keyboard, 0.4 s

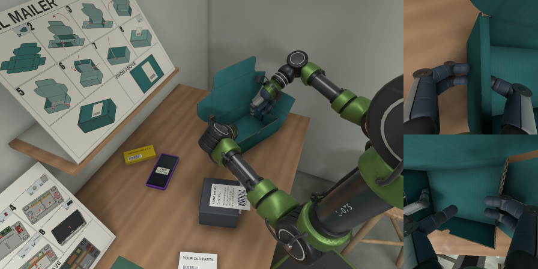R 202 672 797, -39 92 -8, 68 35 64, 43, tips 0 -30 130, 12 30 131, -12 30 131. L 52 723 701, -16 83 54, 83 -18 53, 7, tips 0 14 128, 12 -10 129, -12 -10 129. Camera 740, -1 70 71, 100 1 0

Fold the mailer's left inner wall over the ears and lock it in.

R> z3 index 0 -1 0 L> a3 f4 w1 i1 q7 j12 x7 thumb 0 2 2 middle 0 -1 1
